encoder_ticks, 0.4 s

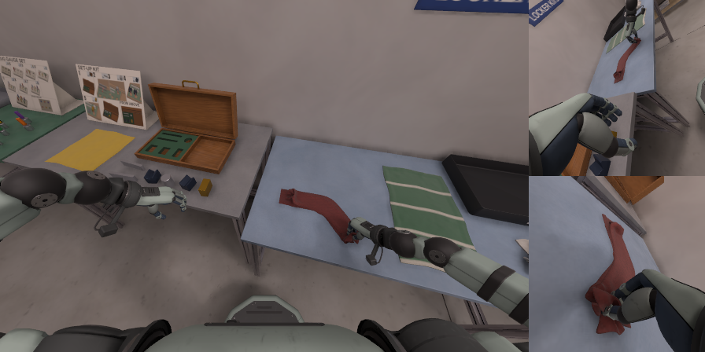R joints 143 97 7 122 23 16 -104, 390 -326 816, 7 2 -100, 91 41 7, 3, tips 12 26 106, 17 41 105, 2 41 106, -11 38 102. L joints 166 79 21 126 51 -22 -99, 383 272 997, 0 -1 -100, -50 86 -1, 42, tips 13 -12 104, 18 -67 105, 3 -67 106, -11 -67 102. Torso joints 739. Base. Head 0 50. Camera 129 0 1468, 64 0 -77, 0 -100 0
3671,3151,2130,3433,2311,2227,870,3,12,26,106,17,41,105,2,41,106,-11,38,102,3935,2951,2282,3481,2626,1796,924,42,13,-12,104,18,-67,105,3,-67,106,-11,-67,102,739,0,0,2048,2048,2616

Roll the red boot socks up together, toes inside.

3591,2902,2155,3435,2286,2201,1090,0,14,46,99,17,32,101,3,36,103,-11,38,102,3935,2950,2282,3479,2626,1793,923,42,12,-12,104,18,-67,105,3,-67,105,-11,-67,102,738,0,0,2048,2048,2616
